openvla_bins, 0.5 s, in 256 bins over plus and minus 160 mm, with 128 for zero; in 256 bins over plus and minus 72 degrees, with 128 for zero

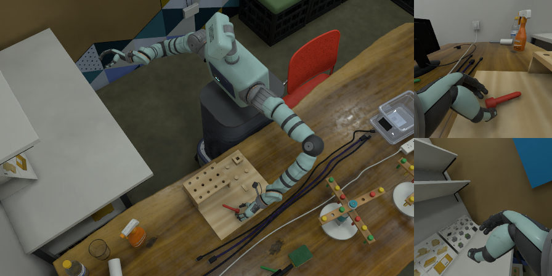R -509 -376 1917, -80 60 -6, -59 -76 28, 42, tips 13 12 104, 18 67 105, 3 67 105. L 154 347 1845, -57 16 81, 41 -79 45, 31, tips 13 -17 104, 18 -61 106, 3 -61 105. Base. Camera 1809, -3 -50 -87

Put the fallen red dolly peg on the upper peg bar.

128 128 128 128 128 128 134 128 128 128 128 128 128 128 128 128 124 129 134 128 128 128 90 127 127 128 127 132 127 128 129 128 128 128 128
